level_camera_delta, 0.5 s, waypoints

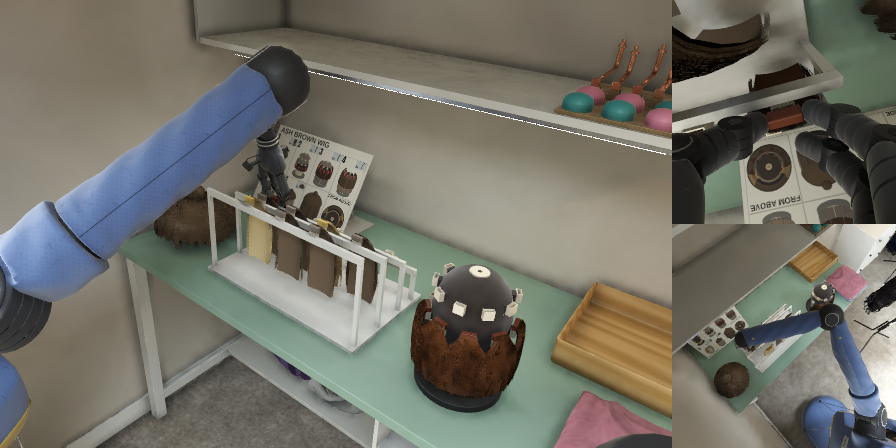R -140 667 1406, 12 97 22, -55 -12 83, 24, tips 0 -24 177, 15 24 178, -15 21 178. Base. Camera 850, 2 47 88, 100 -5 0

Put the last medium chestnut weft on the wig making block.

R500500500500500500481t500508497i500493497m500497499 B500500500
